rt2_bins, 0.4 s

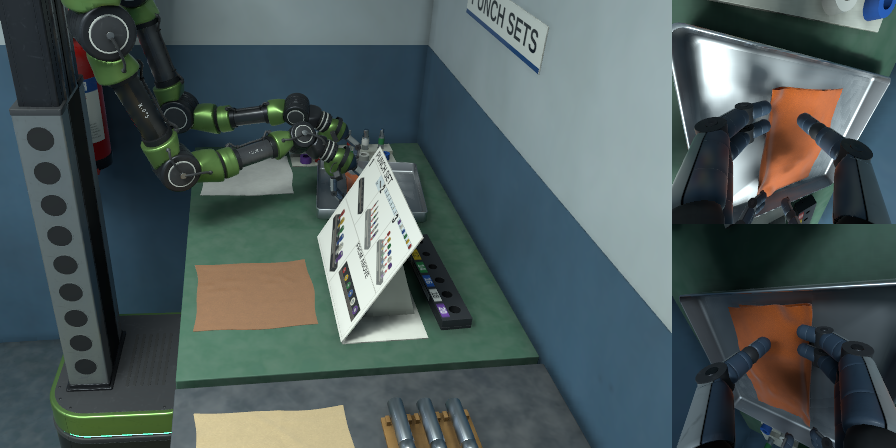R 672 -37 869, 42 -4 -91, -90 8 -42, 29, tips 0 -23 146, 12 22 146, -12 22 147. L 670 151 877, 41 1 -91, 91 1 41, 28, tips 0 23 146, 12 -22 147, -12 -22 146. Base. Camera 408 -1689 1798, 11 85 -52, 99 -10 4

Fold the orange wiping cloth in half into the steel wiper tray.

0 138 126 124 128 128 128 197 128 128 128 128 128 128 128 128 128 120 131 143 128 135 133 197 128 128 128 128 128 128 128 128 128 128 128 128
